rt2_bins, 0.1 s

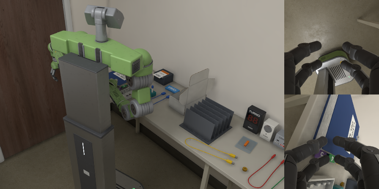R 449 277 60, 73 46 -50, 48 16 86, 8, tips 18 -14 146, 18 10 145, -18 12 145, -18 -11 145. L 234 622 106, 0 0 -100, 90 -44 0, 33, tips 18 25 147, 18 -25 147, -18 -25 147, -18 25 147. Base. Camera -988 -900 1198, 70 45 -55, 55 -83 2

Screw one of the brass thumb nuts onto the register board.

0 125 127 138 128 128 128 255 128 125 129 128 133 130 128 133 130 128 123 130 128 128 128 128 128 128 187 128 128 128 128 128 128 128 128 128 128 128 128 128 128 128
